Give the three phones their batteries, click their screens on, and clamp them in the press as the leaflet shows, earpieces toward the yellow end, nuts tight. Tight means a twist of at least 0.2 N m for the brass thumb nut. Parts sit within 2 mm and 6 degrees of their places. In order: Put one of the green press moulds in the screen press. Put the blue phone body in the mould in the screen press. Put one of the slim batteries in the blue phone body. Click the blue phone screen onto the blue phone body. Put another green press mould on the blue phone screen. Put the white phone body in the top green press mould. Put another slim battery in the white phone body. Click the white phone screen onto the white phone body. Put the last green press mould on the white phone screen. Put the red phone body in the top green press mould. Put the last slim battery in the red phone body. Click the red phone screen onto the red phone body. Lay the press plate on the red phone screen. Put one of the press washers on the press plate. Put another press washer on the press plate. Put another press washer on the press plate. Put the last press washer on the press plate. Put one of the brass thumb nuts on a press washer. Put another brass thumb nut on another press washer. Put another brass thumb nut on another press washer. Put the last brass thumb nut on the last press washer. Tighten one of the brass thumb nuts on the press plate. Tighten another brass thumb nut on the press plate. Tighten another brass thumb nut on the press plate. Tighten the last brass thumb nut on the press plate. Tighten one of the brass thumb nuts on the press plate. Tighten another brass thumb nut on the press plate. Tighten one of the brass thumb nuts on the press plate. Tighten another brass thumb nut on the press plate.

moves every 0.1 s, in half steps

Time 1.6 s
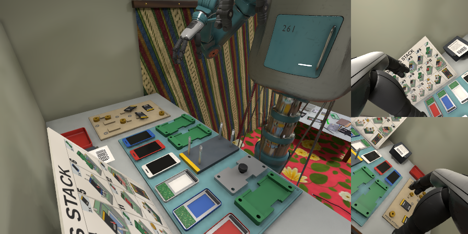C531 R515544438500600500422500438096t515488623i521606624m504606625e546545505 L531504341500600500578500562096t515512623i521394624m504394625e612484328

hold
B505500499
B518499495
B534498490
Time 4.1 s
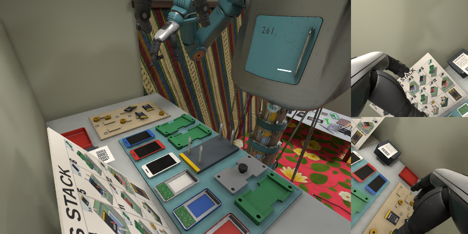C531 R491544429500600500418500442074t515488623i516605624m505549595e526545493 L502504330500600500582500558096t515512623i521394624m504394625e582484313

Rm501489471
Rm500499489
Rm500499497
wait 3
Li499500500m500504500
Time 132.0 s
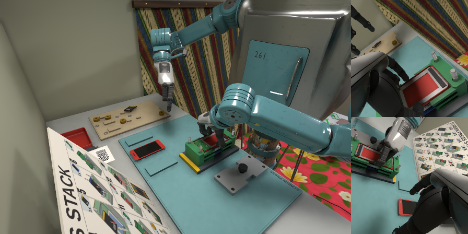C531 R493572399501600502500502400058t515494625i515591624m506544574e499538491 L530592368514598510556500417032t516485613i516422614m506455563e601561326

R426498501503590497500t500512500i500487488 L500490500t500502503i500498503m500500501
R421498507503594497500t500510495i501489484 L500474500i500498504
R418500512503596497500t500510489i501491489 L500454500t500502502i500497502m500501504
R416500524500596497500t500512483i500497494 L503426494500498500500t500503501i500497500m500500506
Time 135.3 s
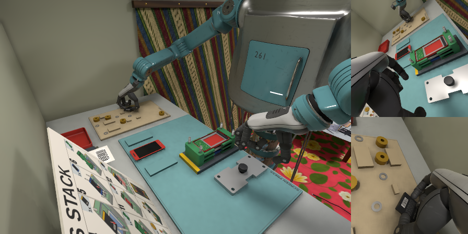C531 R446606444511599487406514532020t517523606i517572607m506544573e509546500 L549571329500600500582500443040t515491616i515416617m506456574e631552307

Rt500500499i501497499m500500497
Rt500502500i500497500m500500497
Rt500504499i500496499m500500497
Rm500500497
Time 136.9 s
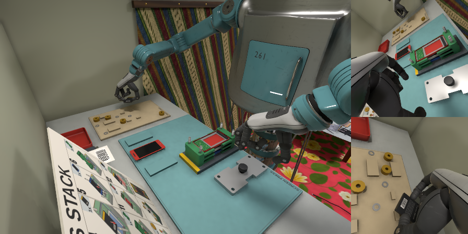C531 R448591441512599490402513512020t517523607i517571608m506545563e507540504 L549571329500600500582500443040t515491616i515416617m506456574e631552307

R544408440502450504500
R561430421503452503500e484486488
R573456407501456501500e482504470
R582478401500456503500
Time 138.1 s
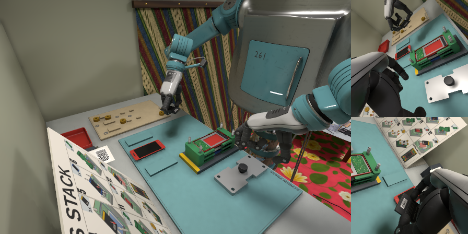C531 R502578389506600502457504410020t517523607i517571608m506545563e502547481 L549571329500600500582500443040t515491616i515416617m506456574e631552308

R599500436497416500500
R600500440497412500500
R602502444494408500500
R601510448494406500500
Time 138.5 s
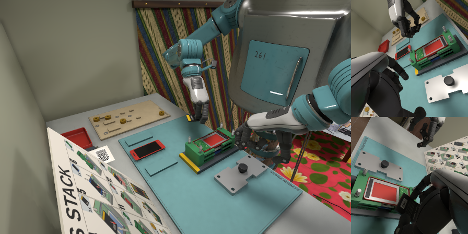C531 R523578377503600502521502402020t517523607i517571608m506545563e500549468 L549571329500600500582500443040t515491616i515416617m506456574e631552308

R591524453496412499500
R561546469497438497500
R529564486497468497500
R510558498499488499500
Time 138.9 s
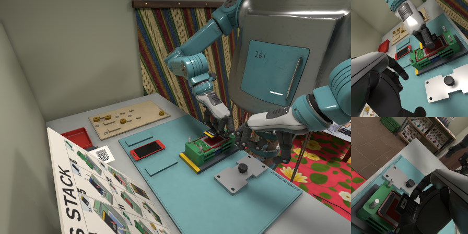C531 R535589371503600502557500418020t517523607i517571608m506545563e503551458 L549571329500600500582500443040t515491616i515416617m506456574e631552307

R503538500t501505499i500496499m500500499
R500518500
hold
hold
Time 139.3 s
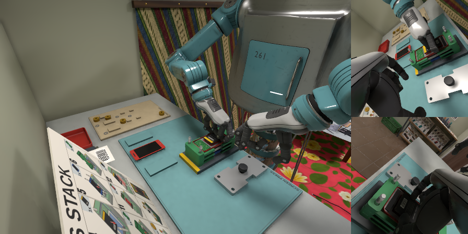C531 R535592371503600502557500418020t517523607i517571608m506545563e504553458 L549571329500600500582500443040t515491616i515416617m506456574e631552308

hold
R500502500504500501500
R500504500509502502500
R499506499507502501500
R499506499t500504499i500497499
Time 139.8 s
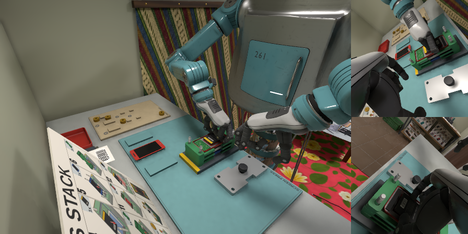C531 R535593371502600506556503417020t517523607i517571608m506545563e504553457 L549571329500600500582500443040t515491616i515416617m506456574e631552308

R500504500t500501500i500499500
Rt500499500i500501500
Rt500498500i500502500
hold
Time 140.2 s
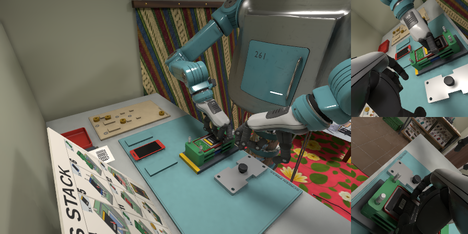C531 R535593371502600506556503417021t517522607i517571607m506545563e504553457 L549571329500600500582500443040t515491616i515416617m506456574e631552308

hold
Rt499498500i499503501
R500500500t500498500i499504501
R500498500i499504501
R500492500t500499500i499504501
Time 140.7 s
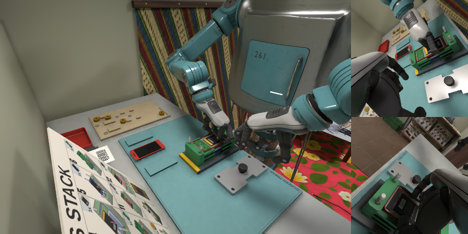C531 R535593372502600506556503417025t517519607i516575608m506545563e504553457 L549571329500600500582500443040t515491616i515416617m506456574e631552308

R501488499
R501482499i500500499m500499503
R500480500m500499507
R500486500i500498500m500499509
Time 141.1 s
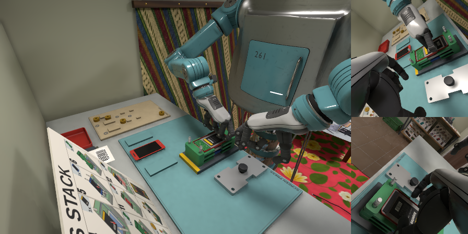C531 R535589371502600506556503417026t517519607i516576607m506543567e503552456 L549571329500600500582500443040t515491616i515416617m506456574e631552308

R500494500i500499500
Rm500500505
R500500500
R500496500
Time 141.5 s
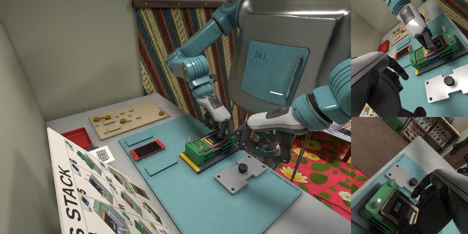C531 R535589371502600506556503417025t517519607i516575607m506543574e503551456 L549571329500600500582500443040t515491616i515416617m506456574e631552308

R500478500
R500456500
R500446500
R500448500
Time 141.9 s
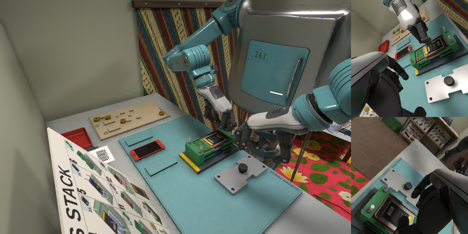C531 R535580371502600506556503417025t517519607i516575607m506543574e501549454 L549571329500600500582500443040t515491616i515416617m506456574e631552308

R500468500
R500488500
hold
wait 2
Rt500498504i500503506m500500505
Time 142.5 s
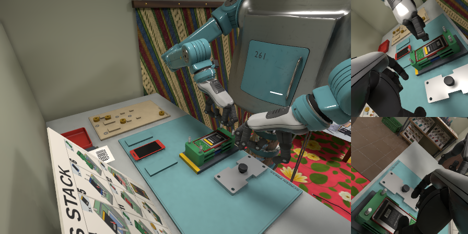C531 R535577372502600506556504417025t517519607i516575607m506543574e500547453 L549571329500600500582500443040t515491616i515416617m506456574e631552308

Rt502491512i500513514m499503520
Rt500480516i501524516m498524542
Rt499474511i503525509m498555544
Rt500479505i505515503m499553529
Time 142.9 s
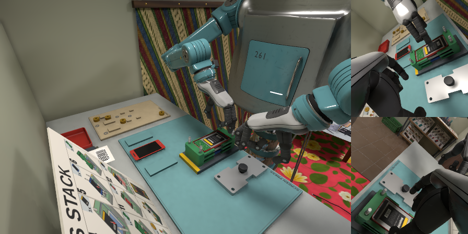C531 R535577372502600506556503417067t517500623i517600624m504565617e500547453 L549571329500600500582500443040t515491616i515416617m506456574e631552308

Rt500488500m500539509
Rt498495499i502502500m500518500
Ri501501500
hold
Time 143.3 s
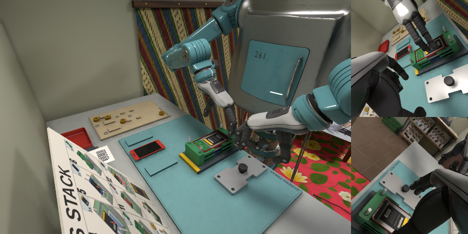C531 R535577372502600506556503417096t516488623i521606624m504606625e500547453 L549571329500600500582500443040t515491616i515416617m506456574e631552308

Rt500502501i500499500m500499500
R486498501t500512501i500494501m500493500
R465494500t500517501i500489501m500488500
R438494500499500501500i500485501m500488500
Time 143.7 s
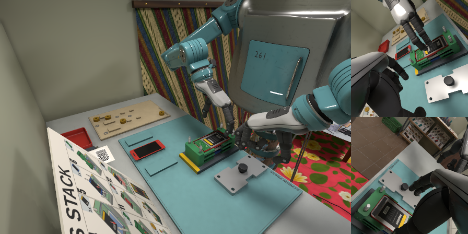C531 R532576371502600506556503417086t515499624i521599625m504599625e499546454 L549571329500600500582500443040t515491616i515416617m506456574e631552308

R409496501t500511500i500487500m500488500
R393498502497500500500t500506500i500489500m500488500
R384500503497500500500t500505500i500495500m500495500
R380500501496498502500i500497500m500495500
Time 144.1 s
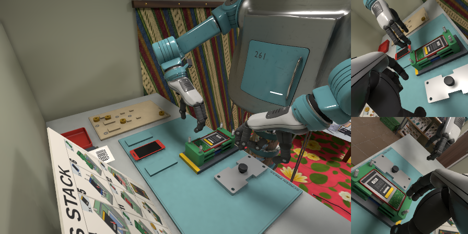C531 R510576371502600504556502417061t515509624i521585625m504586625e496542457 L549571329500600500582500443040t515491616i515416617m506456574e631552308

R380500501t500505500i500498500m500499500
R383508504497500503500t500501500i500499500m500498500
R387522503496500502500
R411550503496500502500
